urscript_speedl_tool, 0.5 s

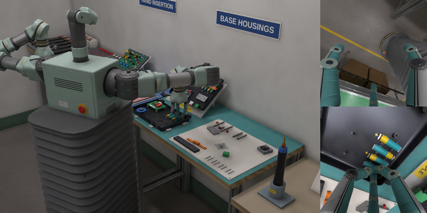R 82 898 1735, 0 100 0, 81 0 59, 0, tips 0 -6 145, 5 3 146, -5 2 146. L -608 671 1816, 0 100 0, 100 0 9, 142, tips 0 82 147, 71 -41 147, -71 -41 147. Base. Camera 1711, -1 44 90, 100 2 0

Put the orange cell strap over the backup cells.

speedl(in_tool([-0.043, -0.002, -0.016, 0.00, 0.00, 0.00]), a=5) # right
rq_move(220) # right
set_thumb([0.000, -0.030, 0.024]) # right
set_index([0.032, 0.016, 0.041]) # right
set_middle([-0.030, 0.018, 0.042]) # right
speedl(in_tool([-0.002, -0.001, 0.000, 0.00, 0.00, 0.00]), a=5) # left
rq_move(0) # left
set_thumb([0.000, 0.000, 0.000]) # left
set_index([0.000, 0.000, 0.000]) # left
set_middle([0.000, 0.000, 0.000]) # left
set_base([0.000, 0.000, 0.000])
